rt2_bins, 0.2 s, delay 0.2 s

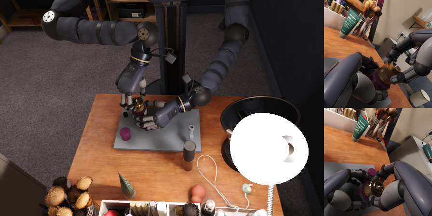R 510 -181 119, 0 1 -100, 73 -69 0, 35, tips 15 22 124, 24 71 125, 7 71 125, -10 43 56, -22 42 51. L 511 -179 71, -40 -89 -22, -91 41 0, 46, tips 15 -15 124, 21 -76 125, 4 -76 125, -13 -77 122, -27 -71 109. Camera 991 -106 674, -63 1 -78, 8 100 -5

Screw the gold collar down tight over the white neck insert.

0 128 128 128 128 128 114 164 127 116 130 129 134 129 128 133 129 128 128 128 128 128 128 128 128 128 128 128 128 172 128 128 128 128 128 128 128 128 128 128 128 128 128 128 128
